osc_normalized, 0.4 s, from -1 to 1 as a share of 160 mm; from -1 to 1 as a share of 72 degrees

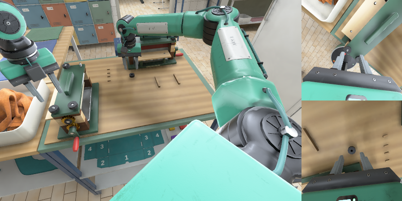R 668 -442 75, 0 1 -100, 63 78 1, 49. L 558 -56 218, 0 1 -100, 2 -100 -1, 44. Base. Head -44 47. Camera 114 -58 534, 49 -47 -74, -69 -72 0

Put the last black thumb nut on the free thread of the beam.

[-0.002, 0.002, 0.002, 0.000, 0.000, 0.000, 0.11, -0.135, -0.140, -0.028, -0.003, 0.001, 0.495, 0.20, 0.000, 0.000, 0.000, 0.000, 0.000]
